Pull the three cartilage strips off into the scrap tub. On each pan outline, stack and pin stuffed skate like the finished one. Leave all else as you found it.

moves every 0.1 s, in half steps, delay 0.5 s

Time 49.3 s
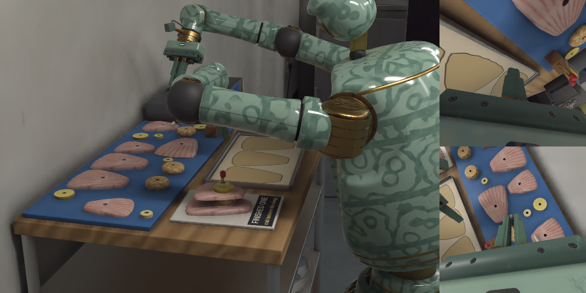C519 R469609712470581450413499550007e551581721 L505637676517584551470455584000e485585572

B509471445
B510467439
B510468441
B509473450
B506481465
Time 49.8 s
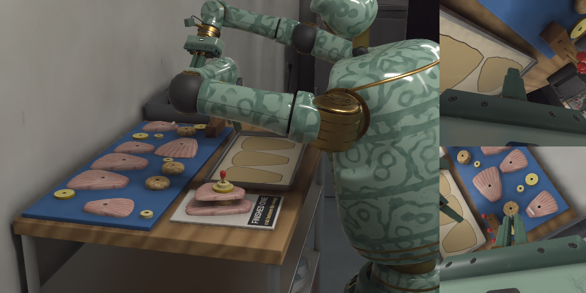C519 R481608730465581453418498558007e565581733 L513637692522584550478454586000e484585592

B503491483
hold
hold
hold
hold
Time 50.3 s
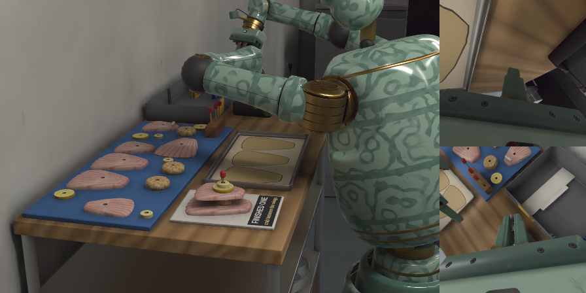C519 R513609773456581460432499573007e596581757 L537637728531584544496455589000e488585635

hold
hold
hold
hold
R510514502504508495500
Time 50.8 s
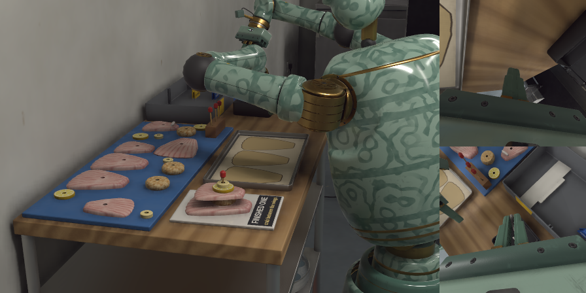C519 R516609775456581461433499574007e600581760 L539637730532584544497455589000e489585641

R521532508509520491500
R535556514512532484500
R546572520515542478500
R550578521514544476500
R549572519512542475500
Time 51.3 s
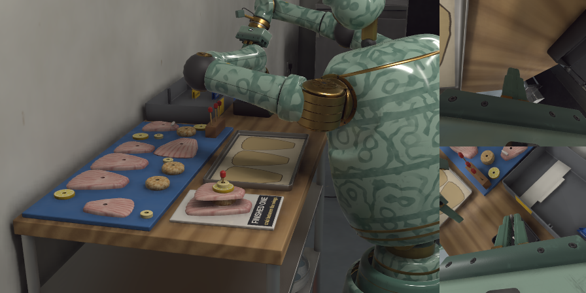C519 R516609775456581462433499574007e601581760 L539637730532584544497455589000e489585641

R538556513508534479500
R527536508505524485500
R514518504502512492500
R504504500
hold
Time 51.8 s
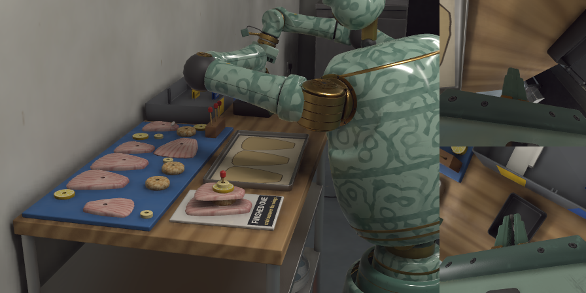C519 R526626779463592485461499592007e614586767 L539637730532584544497455589000e489585641

hold
R500510496
R501522494
R500536496
R501540498
R501534498
